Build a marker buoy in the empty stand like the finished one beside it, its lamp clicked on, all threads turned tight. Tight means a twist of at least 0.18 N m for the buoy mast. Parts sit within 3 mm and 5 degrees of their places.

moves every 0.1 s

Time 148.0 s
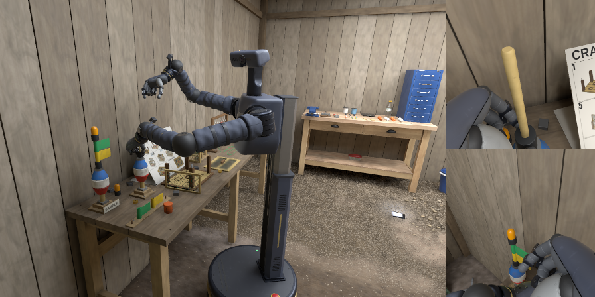C517 R415532571504577436400500495033t515514624i515579625m507544574r490540566l479539560e454540670 L393607577511588547595504470010t517470624i516435625m507455563r490457556l478458551e466567487

L497502502500531500500
L497502502500530500500
L498502503501526500500
L499502502501519500500
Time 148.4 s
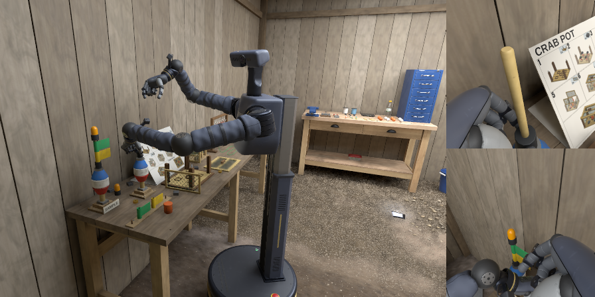C517 R415532571504577436400500495033t515514624i515579625m507544574r490540566l479539560e454540670 L393607577529588539575504434010t517470624i516436625m507455563r490457556l478458551e463570498

L500502501500510500500
Lt501469487
hold
hold
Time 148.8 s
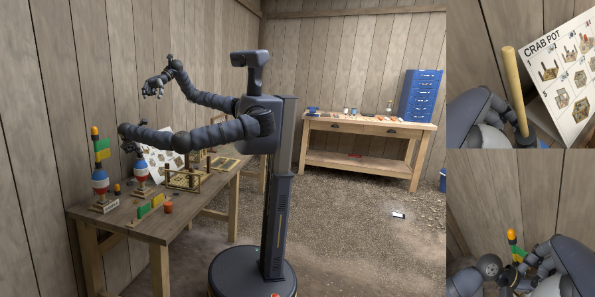C517 R415532571504577436400500495033t515514624i515579625m507544574r490540566l479539560e454540670 L393607577532587536569505428010t517470624i516435625m507455563r490457556l478458551e462570502

L501502501t500482494i502520493
Lt500498500i500502500
Lt500501500i500499500
L500501499t501502500i501497500
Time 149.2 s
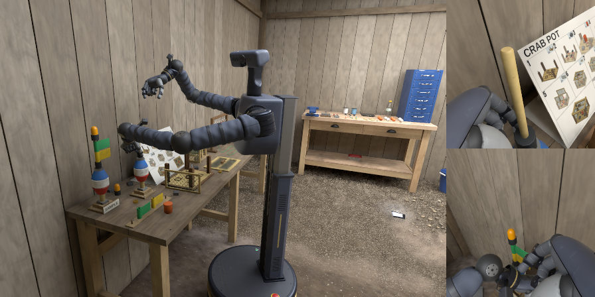C517 R415532571504576436400500495033t515514624i515579625m507544574r490540566l479539560e454540670 L393607577532588536569505428012t517472624i515434626m507455563r490457556l478458551e462570502

L497495497t501503500i501497500
L495488495t500507500i501493500m500501502r500501502l500501501
L494484494t499516500i500485500m500501506r500503503l501501504
L495484494t498516500i499485500m500502507r500502506l501503504
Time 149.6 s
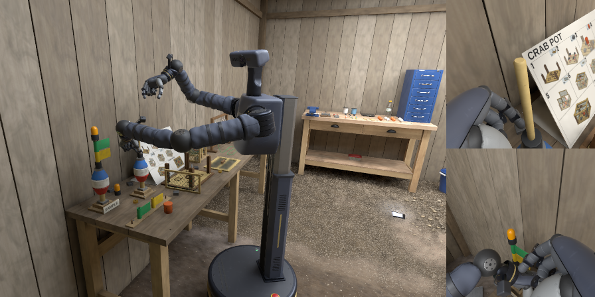C517 R415532571504576436400501495033t515514624i515579625m507544574r490540566l479539560e454540670 L391603575532587536569504428023t517479624i516426626m507456565r490458557l478459552e461567503

L496487495m500501507r500500505l501501505
L497491497t499505500m500500505r500500504
L498495498m500499504l500500503
Lr500500502
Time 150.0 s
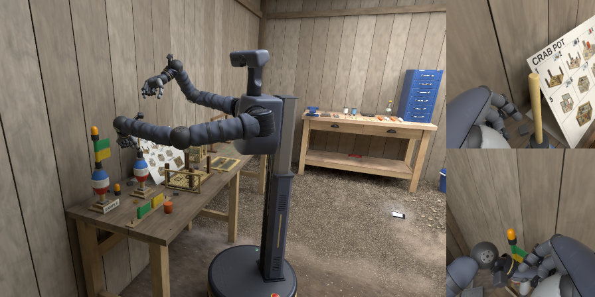C517 R415532571504576436400500495033t515514624i515579625m507544574r490540566l479539560e454540670 L389599573532587536569504428039t516491624i515416626m507457573r490459563l478460557e460565503

Lr500500502l500500502
Lr500500502
hold
Lt500502500i501496500m499500504l501500501
Lt499509501i503489501m499496522
Lt500516500i506484500m498474543
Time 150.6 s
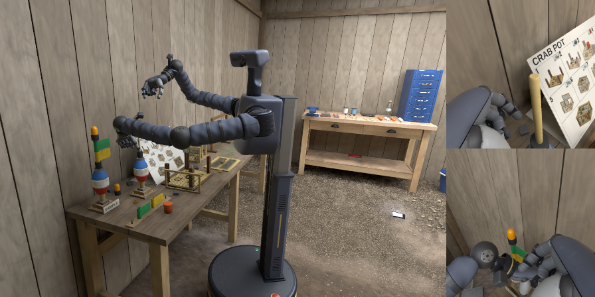C517 R415532571504576436400500495033t515514624i515579625m507544574r490540566l479539560e454540670 L389599573532587536569504428044t515494625i516412626m506457580r490459565l479461559e460565503

Lt500518498i506485499m500449545r500501501
Lt500513498i506489498m500444529
Lm502459509
hold
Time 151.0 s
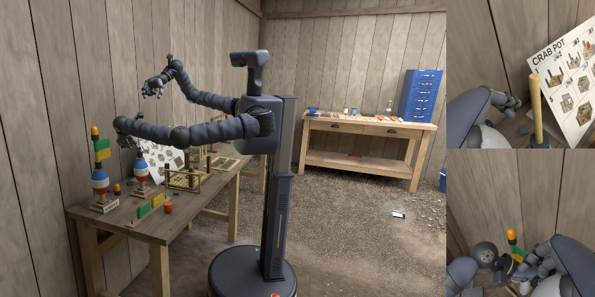C517 R415532571504576436400500495033t515514624i515579625m507544574r490540566l479539560e454540670 L389599573532587536569504428096t515512623i524395624m505400626r490460566l479461560e460565503

hold
L502503501500495499500t500492501i500504501m501505500
L504506501500488499500t500488501i500512501m501512500
L506508500499479499500t500486501i500512501m500512500e509504466
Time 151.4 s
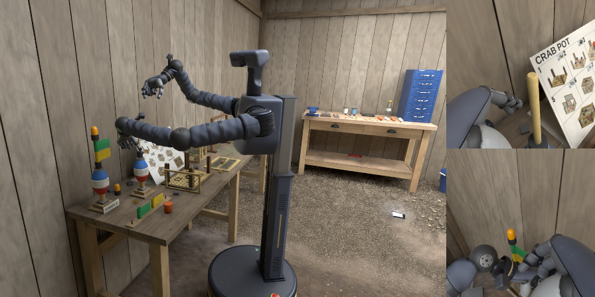C517 R415532571504576436400500495033t515514624i515579625m507544574r490540566l479539560e454540670 L390600574530587538575503434091t515506624i524399626m506400625r490460566l479461560e462567499

L508507500499473498500t500487500i500512500m500512500e510496463
L509506501500470498500t500487500i500511500m500512500
L508506502501469499500t500487500i500511500m500512500e507494477
L507505503501469499500t500486500i500511500m500512500e505496486
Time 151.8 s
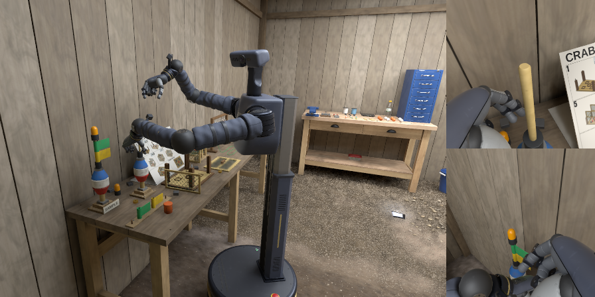C517 R415532571504576436400500495033t515514624i515579625m507544574r490540566l479539560e454540670 L393603574513587547596502470059t515490624i524415626m506415625r490460566l479461560e465564486

L505505504501468499500i500511500m500511500
L504504504500467499500t500496500i500502500m500502500r500500499
L504505504500465499500t500501500i500502500m500502500r500499500
L503505504501461499500t500498499i500504499m500503499
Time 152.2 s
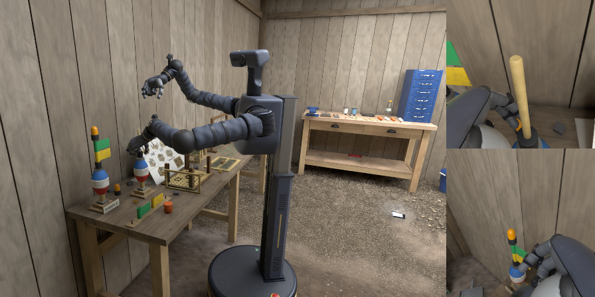C517 R415532571504577436400500495033t515514624i515579625m507544574r490540566l479539560e454540670 L394605576491587548598500518044t515481624i524422626m506423625r490460566l479461560e465565488

L502504504501458500500t501483497i499512498m500511498r500499498l500500498e490507535
L502501504500457500500t500498500i500502500m500501500r500501500l500501500e489503543
L502499503500462500500t501487498i499506499m500506499r500500498l500500499e491502543
L502500502500470499500t500508501i500496501m500497501r500500501l500500501
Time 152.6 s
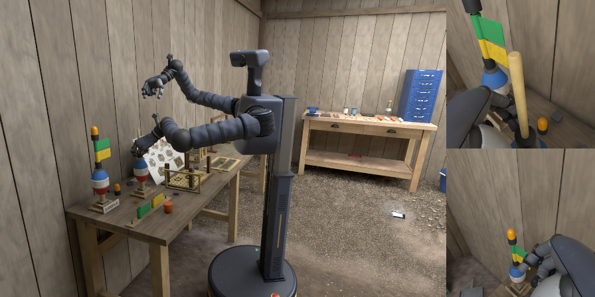C517 R415532571504576436400500495033t515514624i515579625m507544574r490540566l479539560e454540670 L394606577465586537572500569030t515474623i523429625m506428624r490460565l479461559e461567503

L501501501499480499500t500506501m500498501r500500501
L501501500499490500500
hold
L500500499
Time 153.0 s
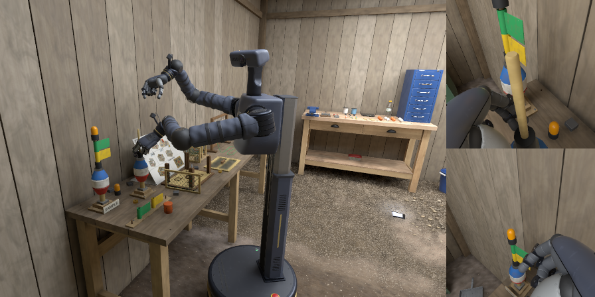C517 R415532571504576436400500495033t515514624i515579625m507544574r490540566l479539560e454540670 L394606577459586529558500582037t515479624i523427625m506427625r490460566l478461559e460568510

hold
Lt500494500i500505500m500505500
L500500500500500499500
L499500499i500505500m500505500
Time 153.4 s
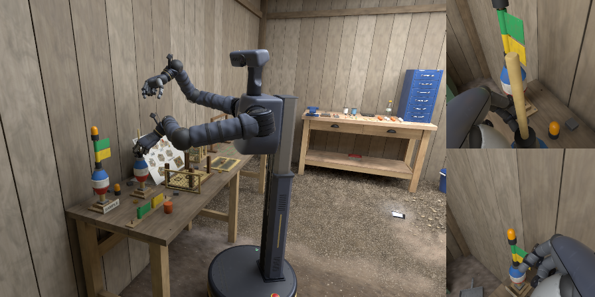C517 R415532571504576436400500495033t515514624i515579625m507544574r490540566l479539560e454540670 L394606577460587529558500582030t515476624i523430625m506430625r490460566l478461559e460568510

Lt500496500i500505500m500505500
Lt500496500i500505500m500505500
Lt500496500i500505500m500505500
Lt500501500i500506500
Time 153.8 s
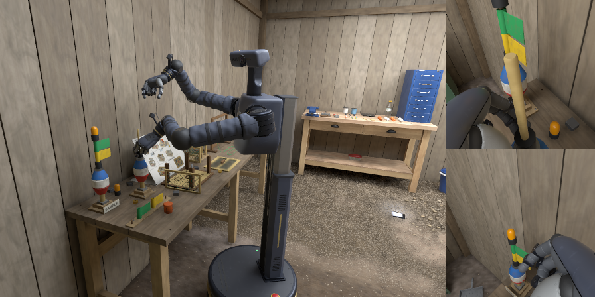C517 R415532571504576436400500495033t515514624i515579625m506544574r490540566l479539560e454540670 L394606577460587529558500582023t515473625i523435626m506435626r490460566l478461559e460568510

Lt501488496i499506498m500506497r500500499l500500499
L500500500500502500500t502473491i498511496m499512495r500500497l501500497
L500500500500507500500t504461483i498516493m499516492
L500500499500513500500r500500497
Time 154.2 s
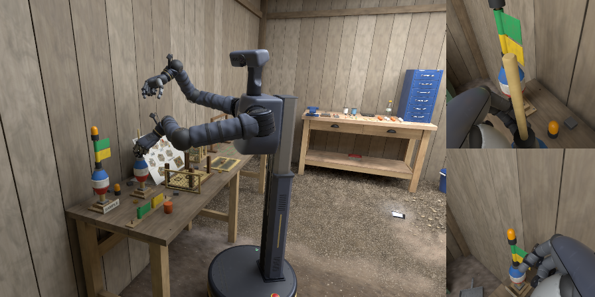C517 R415532571504576436400501495033t515514624i515579625m507544574r490540566l479539560e454540670 L394606577461587530561500579019t515471624i523437625m506436625r490460564l479461557e460568509

L499500498500521500500i498518494m499518492r500500497l501500498e503496473
L498500497501529500500i497518493l501500498
L497500497501537500500r500500497l500500498
L497501498501541500500r500500497l500500498e510496462
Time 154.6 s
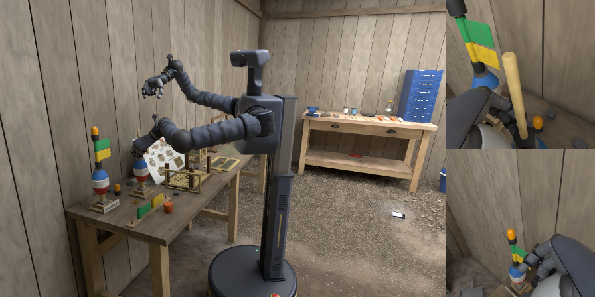C517 R415532571504576436400500495033t515514624i515579625m507544574r490540566l479539560e454540670 L394606577477587543588499548018t515470624i524437625m505436625r490460561l479461555e463567495

L497501499500543500500
L497501499500541500500r500499497l500499498e505488480
L496501500501535500500
L496501500501531500500
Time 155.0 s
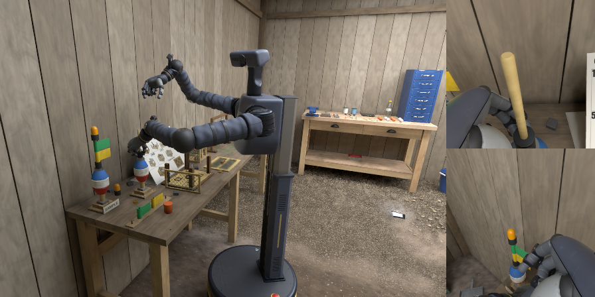C517 R415532571504576436400500495033t515514624i515579625m507544574r490540566l479539560e454540670 L393606577504587549600499492018t516470624i524437625m505436625r490460558l479460552e465563487

L497501500501530500500r500499499l500499499
L497501501501530500500
L497500501501530500500
L498501502501527500500r499499499l500499499
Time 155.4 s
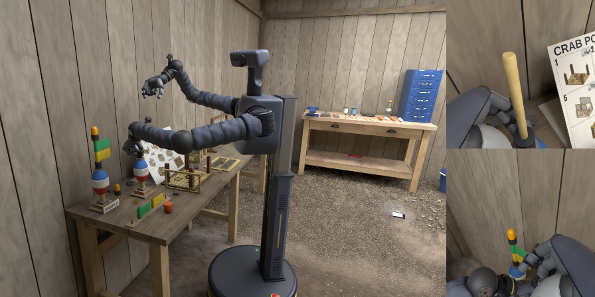C517 R415532571504577436400500495033t515514624i515579625m507544574r490540566l479539560e454540670 L393606577525587543587499451018t516470624i524437625m505437625r490459557l478459552e463567493

L499501502500523500500
L500500502500514500500
hold
L500500499500501501500
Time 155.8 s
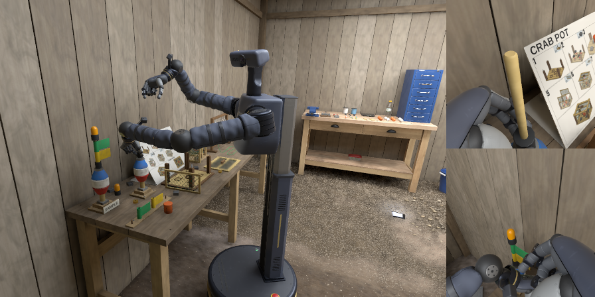C517 R415532571504576436400500495033t515514624i515579625m507544574r490540566l479539560e454540670 L393606577534586538575500433018t516470624i524437625m505437625r490458556l478458551e461568501

L501500499
hold
hold
Lt501471488i497515494m500514494r500499500
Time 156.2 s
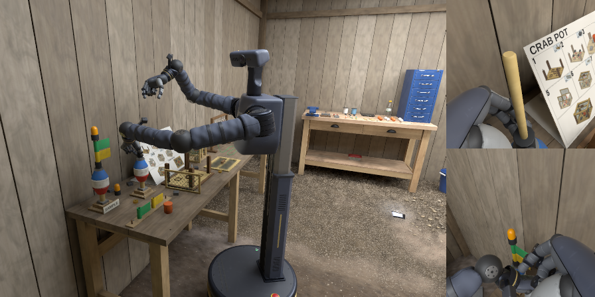C517 R415532571504576436400500495033t515514624i515579625m507544574r490540566l479539560e454540670 L393606577533587537574500433018t516470624i524437625m505437625r490458556l478458551e462568501

Lt500488497i499506498m500506498
Lt500501500i500499500m500499500r500501500
Lt500502500i500498500m500498500r500501500
L500501500500496500500t500502500i500497500m500497500
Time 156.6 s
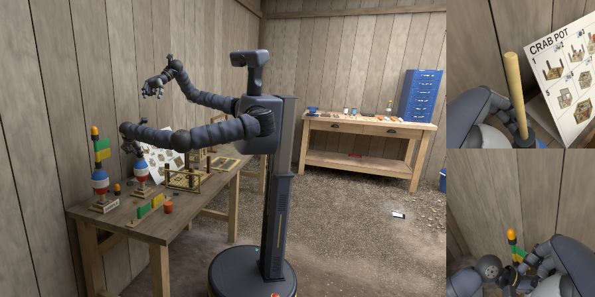C517 R415532571504576436400500495033t515514624i515579625m507544574r490540566l479539560e454540670 L393606577533587538575500434023t516473624i524435625m505435625r490459556l478458551e462568501

L501500500500490500500t500503500i500496500m500496500
L501500498500481500500t500508500i500492500m500491500r500501504l500501501e505493474
L502499498500475500500t499507500m501494500l501502505
L503499498500471500500t499504500r500501507l500502504
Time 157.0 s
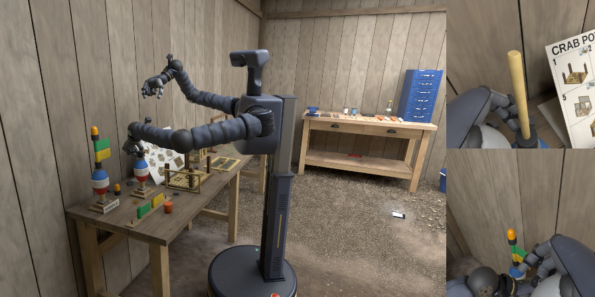C517 R415532571504576436400500495033t515514624i515579625m507544574r490540566l479539560e454540670 L393607577521587545591500458037t516480624i524427625m506427625r490460560l478460554e464565491

L504500499500470499500l501502506e505492482
L504500500500470499500r500500504e505506490
L503500501500468499500r500500502l501501504
L502499500500466500500r500500502
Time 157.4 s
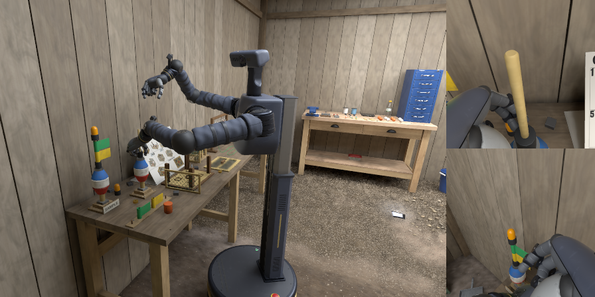C517 R415532571504576436400501495033t515514624i515579625m507544574r490540566l479539560e454540670 L394607577500587549600499503038t515480624i524427625m506427625r490460565l479461559e465565487

L503499501500463501500
L503500501500459501500r500500501
L503499502500458500500e490504535
L502499503500459500500
